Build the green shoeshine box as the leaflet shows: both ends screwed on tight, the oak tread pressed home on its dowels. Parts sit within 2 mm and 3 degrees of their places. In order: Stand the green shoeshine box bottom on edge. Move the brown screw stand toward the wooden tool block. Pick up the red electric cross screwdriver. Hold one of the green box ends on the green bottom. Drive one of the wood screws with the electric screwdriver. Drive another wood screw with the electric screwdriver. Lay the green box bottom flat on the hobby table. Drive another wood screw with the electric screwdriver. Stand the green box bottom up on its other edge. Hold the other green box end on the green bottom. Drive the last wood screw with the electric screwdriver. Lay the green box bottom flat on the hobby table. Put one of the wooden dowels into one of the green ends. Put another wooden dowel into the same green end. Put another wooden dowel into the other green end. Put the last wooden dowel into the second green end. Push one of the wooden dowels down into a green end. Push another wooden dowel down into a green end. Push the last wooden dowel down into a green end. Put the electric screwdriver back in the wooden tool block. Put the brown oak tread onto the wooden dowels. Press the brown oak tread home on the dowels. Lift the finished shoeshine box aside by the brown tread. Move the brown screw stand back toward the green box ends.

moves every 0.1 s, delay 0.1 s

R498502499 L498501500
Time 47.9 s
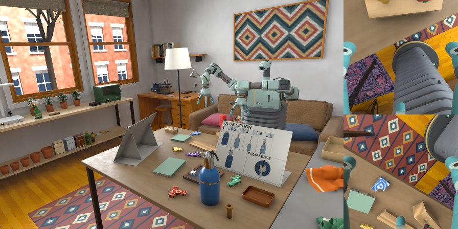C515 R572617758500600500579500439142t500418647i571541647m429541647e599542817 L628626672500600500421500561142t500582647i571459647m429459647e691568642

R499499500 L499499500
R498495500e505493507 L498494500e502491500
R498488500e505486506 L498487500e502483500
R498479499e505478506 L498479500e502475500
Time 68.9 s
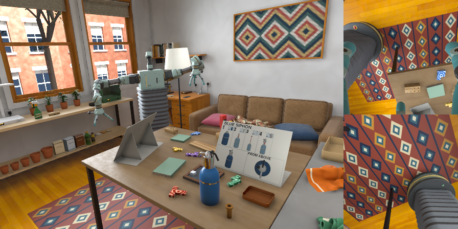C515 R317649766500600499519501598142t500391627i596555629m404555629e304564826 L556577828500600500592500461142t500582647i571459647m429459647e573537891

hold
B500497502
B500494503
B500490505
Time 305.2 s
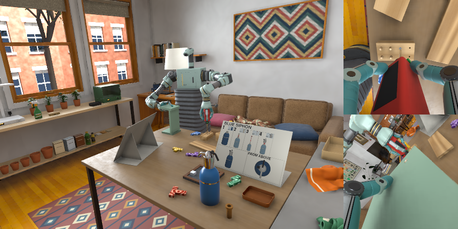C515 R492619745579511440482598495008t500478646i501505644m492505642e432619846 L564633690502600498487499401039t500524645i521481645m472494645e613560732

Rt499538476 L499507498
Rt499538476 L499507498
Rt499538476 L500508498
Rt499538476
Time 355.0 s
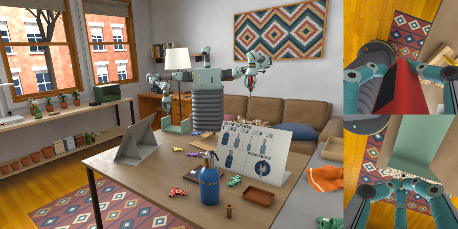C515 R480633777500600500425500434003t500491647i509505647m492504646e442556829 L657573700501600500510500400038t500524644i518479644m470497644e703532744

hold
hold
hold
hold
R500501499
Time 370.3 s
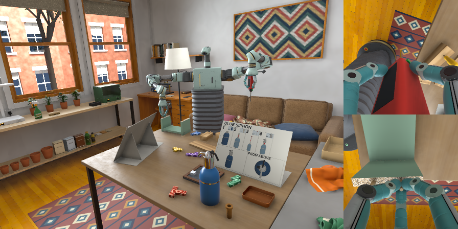C515 R472639765500600499407499464003t500492647i509505647m491506647e442559822 L657573699501600500510500400038t500524644i518479644m470497644e703532744

Ri490495494m508494495
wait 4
Rt500505498i493496497m506496497
Rt500501499i498499499m502499499
Rt500499500i501500500m499500500
R500502499t500498500i502501500m498501500
Rt500497500i503502500m497502500
Rt500495500i504502500m496502500
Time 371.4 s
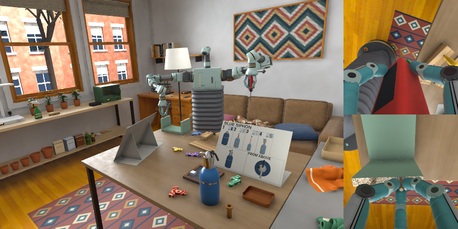C515 R472639765500600499407500464008t500489647i511506647m489506647e442559822 L657573699501600500510500400038t500524644i518479644m470497644e703532744

Rt500494500i504502500m496502500
Rt500496500m498501500
Ri501501500
hold
R499500498
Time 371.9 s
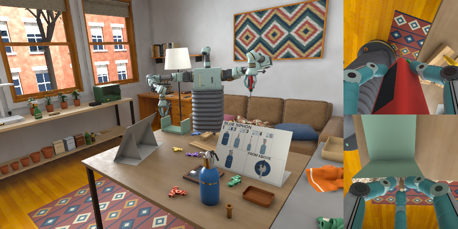C515 R472639765500600499407500464016t500484647i514508647m486508647e442559822 L657573699501600500510500400038t500524644i518479644m470497644e703532744

R499495499
R501488497t500498500i501501500m498501500
R510481492500498500500
R522477483501496500500
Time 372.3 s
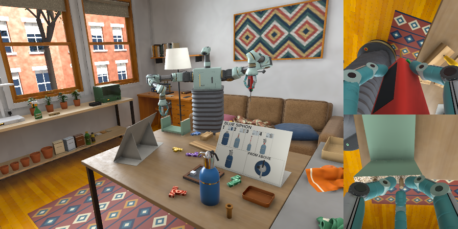C515 R473636765500600499407500464019t500482647i515509647m485509647e442558822 L657573699501600500510500400038t500524644i518479644m470497644e703532744

R537478473501494500500
R548480466501492500500
R555483462500492499500
R557483461500491499500
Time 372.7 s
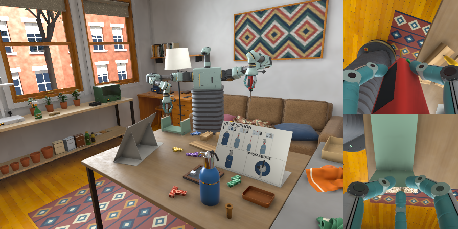C515 R487628755500600500410500457020t500482647i515509647m484509647e445555807 L657573699501600500510500400038t500524644i518479644m470497644e703532744

R557484461500492499500
R556485462500492500500e525485440
R556488462500492500500
R556492462500491500500
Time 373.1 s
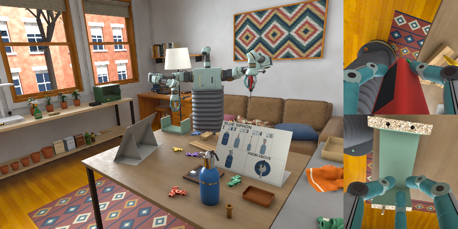C515 R506623743500600500414500449020t500482647i515509647m484509647e453551785 L657573699501600500510500400038t500524644i518479644m470497644e703532744

R555499462500491499500
R554505463500491499500
R553512463500492499500
R553517463500492500500
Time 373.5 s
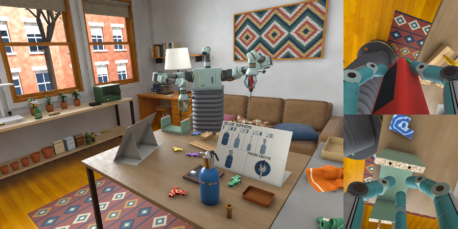C515 R525623732500600500420500440020t500482647i515509647m484509647e467551767 L657573699501600500510500400038t500524644i518479644m470497644e703532744

R552524464500492500500
R551529465499492500500
R550533465499492499500
R550536465499492499500
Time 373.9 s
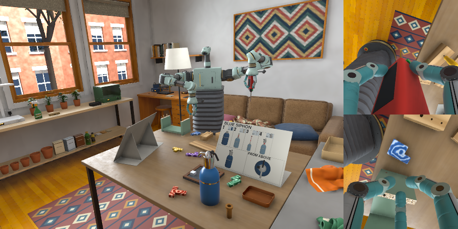C515 R542631721500600500426500433020t500482647i515509647m484509647e483557753 L657573699501600500510500400038t500524644i518479644m470497644e703532744

R550537465499492499500
R551537465499492500500
R551537465499492500500
R549535466499493500500
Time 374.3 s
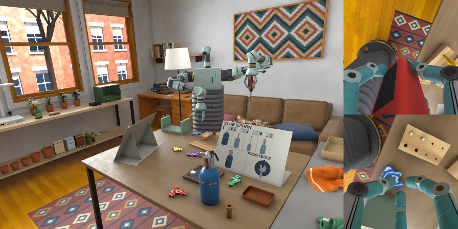C515 R560643710500600500432500427020t500482647i515509647m484509647e502565743 L657573699501600500510500400038t500524644i518479644m470497644e703532744

R541531471499494500500
R531524477499495500500
R518515486
hold
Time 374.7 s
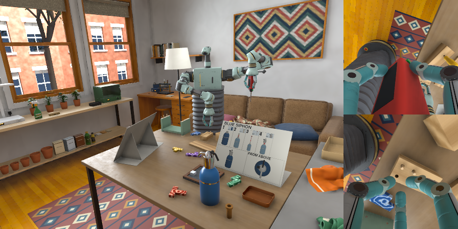C515 R572651702500600500436500423020t500482647i515509647m484509647e518572740 L657573699501600500510500401038t500524644i518479644m470497644e703532744

hold
hold
hold
R499502498
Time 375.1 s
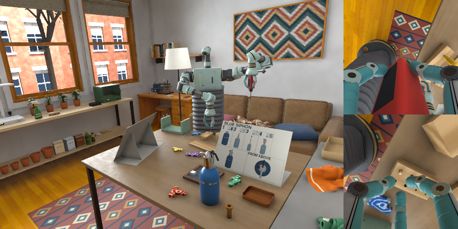C515 R573651702500600499437500423020t500482647i515509647m484509647e518572740 L657573699501600500510500400038t500524644i518479644m470497644e703532744

R499507498
R499513498
R499522499
R498527499
R498528499
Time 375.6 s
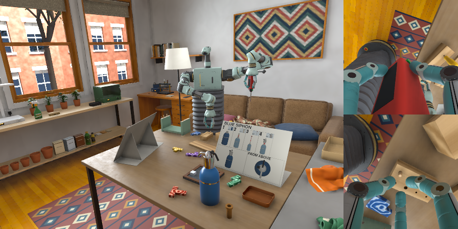C515 R573656702500600500437500423020t500482647i515509647m484509647e519576740 L657573699501600500510500400038t500524644i518479644m470497644e703532744

R499524498
R499519498
R499514498
hold
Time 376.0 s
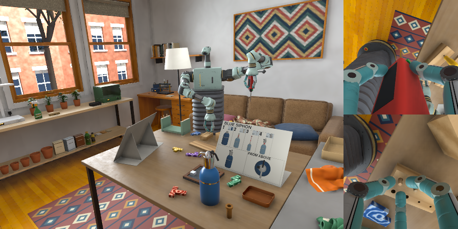C515 R572663702500600500437500423020t500482647i515509647m484509647e521580741 L657573699501600500510500400038t500524644i518479644m470497644e703532744

hold
hold
R499502499t500505500i496497500m505497500
Rt500506500i495497500
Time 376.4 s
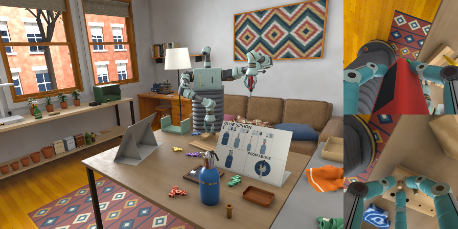C515 R572664702500600499437499423018t500483647i515509647m485509647e521580741 L657573699501600500510500400038t500524644i518479644m470497644e703532744

Rt500506500i495497500m505497500
Rt500506499i494497499m506497499
Rt500506499i495497499m506497499
Rt500505500i495497500m505497500
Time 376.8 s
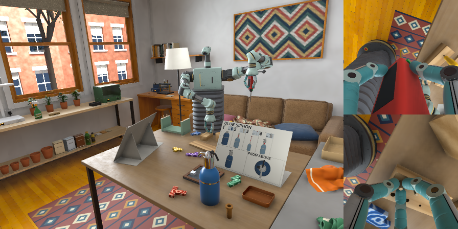C515 R572664702500600499437499423005t500490647i509505647m491506647e521581741 L657573699501600500510500400038t500524644i518479644m470497644e703532744

Rt500502499i496498498m504498498
Rt500505496i492495494m508495494
Rt500506495i491495493m509495493
Rt500506496
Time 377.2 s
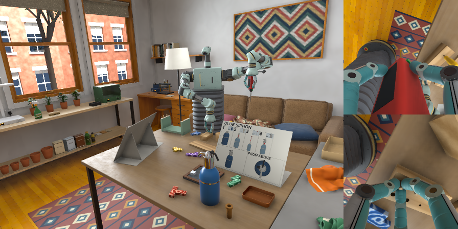C515 R572664702500600499437499423003t500490646i508505646m492505646e521581741 L657573699501600500510500400038t500524644i518479644m470497644e703532744

Rt500506497i492496495m507496495
Ri492496496m507496496
hold
hold
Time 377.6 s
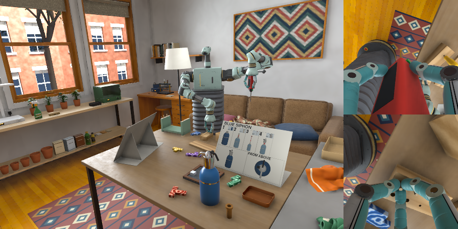C515 R572664702500600499437499423003t500490646i508505646m491505646e521581741 L657573699501600500510500400038t500524644i518479644m470497644e703532744

hold
R499499498
R499496498
R499490499
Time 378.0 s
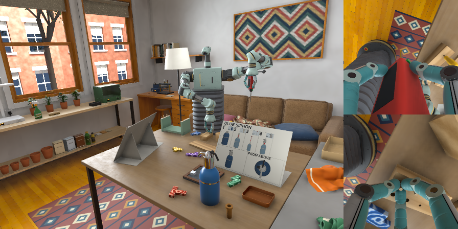C515 R572663702500600499437499423003t500490646i508505646m491505646e521580741 L657573699501600500510500400038t500524644i518479644m470497644e703532744

R499486499
R499478499
R496472501
R485469510e472475502
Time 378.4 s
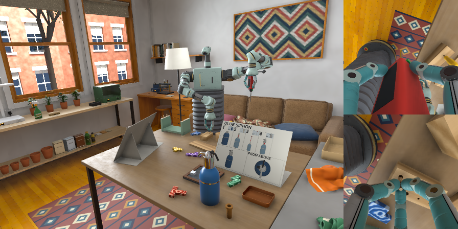C515 R572657702500600499437499423003t500490646i508505646m491505646e519575740 L657573699501600500510500400038t500524644i518479644m470497644e703532744

R471471521
R458474531
R451477538
R448479542
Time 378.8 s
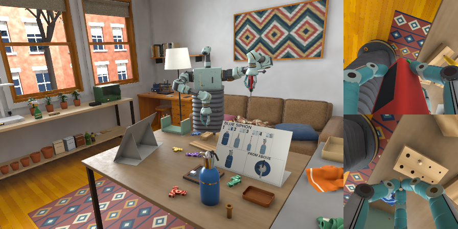C515 R561647711500600499437499423003t500490646i508505646m491505646e503568743 L657573699501600500510500400038t500524644i518479644m470497644e703532744

R447480543
R447480543
R446480543
R446481543
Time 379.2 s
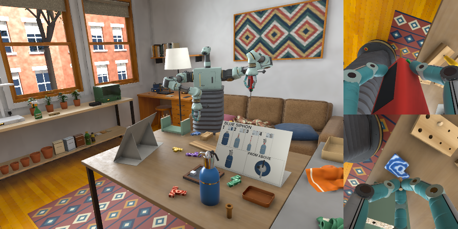C515 R543640725500600498437499423003t500490646i508505646m491505646e483561753 L657573699501600500510500400038t500524644i518479644m470497644e703532744

R447481542
R455484536 Lt500464476i460531459m551517458
R465487528
R478493517
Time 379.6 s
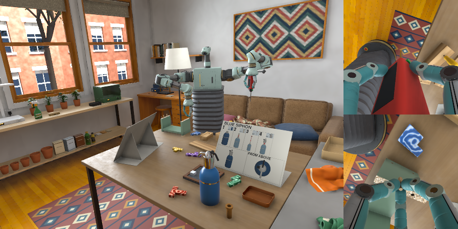C515 R529634736500600498437499423003t500490646i508505646m491505646e470556763 L657573699501600500510500400038t500524644i518479644m470497644e703532744

hold
hold
R499502499501500500500
hold
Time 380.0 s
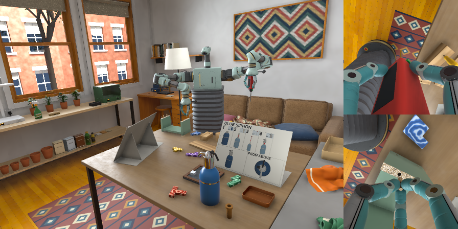C515 R525633739500600499437500423003t500490646i508505646m491505646e465554768 L657573699501600500510500400038t500524644i518479644m470497644e703532744

hold
R498507500501500500500
R497512500
R497515500
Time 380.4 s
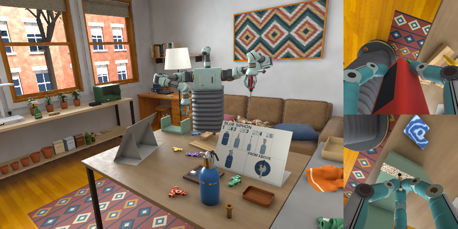C515 R525634739500600500437500423003t500490646i508505646m491505646e465555768 L657573699501600500510500400038t500524644i518479644m470497644e703532744

R498513499
R498509499
Ri492495495
hold
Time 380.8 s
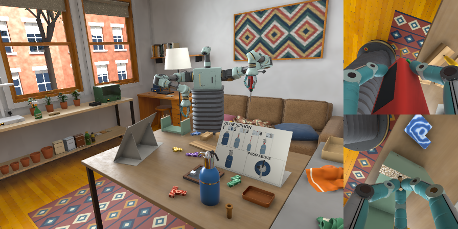C515 R525637740500600500437500423003t500490646i508505646m491505646e465557768 L657573699501600500510500400038t500524644i518479644m470497644e703532744

hold
R499504499
R499506499
R500508499
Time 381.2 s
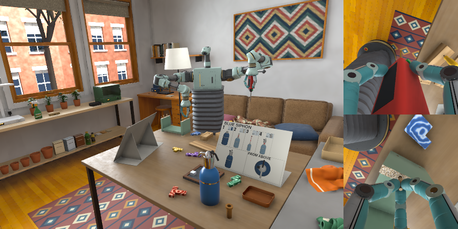C515 R525638740500600500437500423003t500490646i508505646m491505646e465557768 L657573699501600500510500400038t500524644i518479644m470497644e703532744

R501508500
R501507500
hold
hold
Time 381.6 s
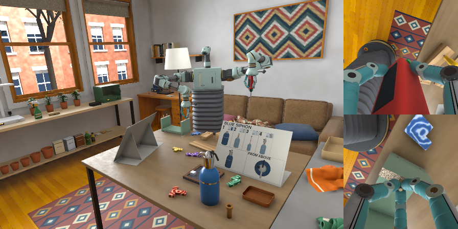C515 R525639740500600500437500423003t500491646i508505646m491505646e466558768 L657573699501600500510500400038t500524644i518479644m470497644e703532744

hold
R499501499500500500500
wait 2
R499502499
Rt500505498i493495497m507496497
Rt500502499i497498499m503498499
Rt500499500i500500499m499500500
Rt500498500i501501500m499501500
Rt500497500i502501500m498501500
Rt500496500i503502500m497502500
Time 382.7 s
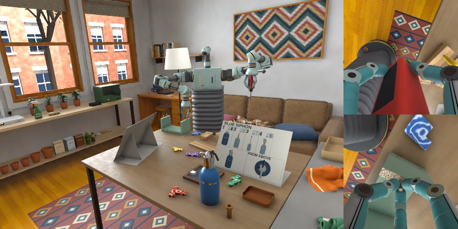C515 R525639740500600500437500423006t500489646i509505646m490506647e466558768 L657573699501600500510500400038t500524644i518479644m470497644e703532744

hold
Ri503502500
Rt500499500m498501500
R498497499t500499500i502501500
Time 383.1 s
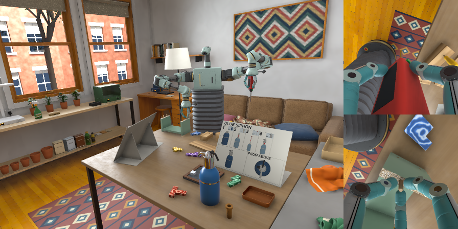C515 R525639740500600500437500423013t500485646i512507646m487507647e466558767 L657573699501600500510500400038t500524644i518479644m470497644e703532744

R499492499t500498500i502501500m498501500
R504485493500501499500t500497500i502501500m498501500
R513482484500503499500
R524483471501506499500
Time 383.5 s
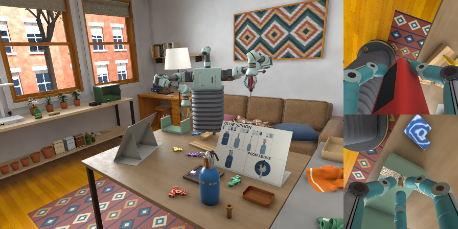C515 R527635738500600500436500423019t500482646i515509646m485509647e467556767 L657573699501600500510500400038t500524644i518479644m470497644e703532744

R535488460501509500500
R542495452501510500500
R545502449501511500500
R544510451500511500500
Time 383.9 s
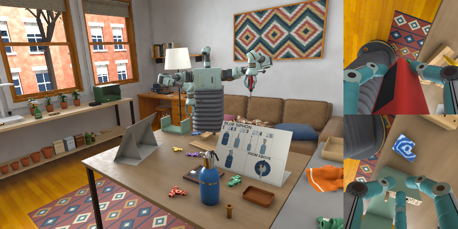C515 R538632727500600501429501429019t500482646i515509646m484509647e476555758 L657573699501600500510500400038t500524644i518479644m470497644e703532744

R542516454500510500500
R539524457499509500500
R538530458499509500500
R537536458499509500500
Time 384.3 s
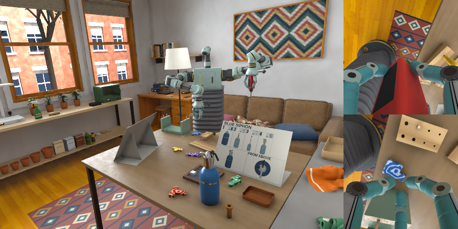C515 R554638710500600501421501439019t500482646i515509646m484509647e497561745 L657573699501600500510500400038t500524644i518479644m470497644e703532744

R537539458499509500500
R533536462499508500500
R527531469498507500500
R517521479
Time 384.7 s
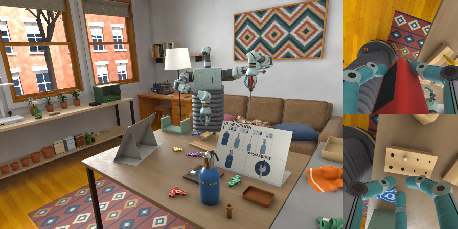C515 R566649698500600501415501447019t500482646i515509646m484509647e515571740 L657573699501600500510500400038t500524644i518479644m470497644e703532744

hold
hold
hold
R499502498
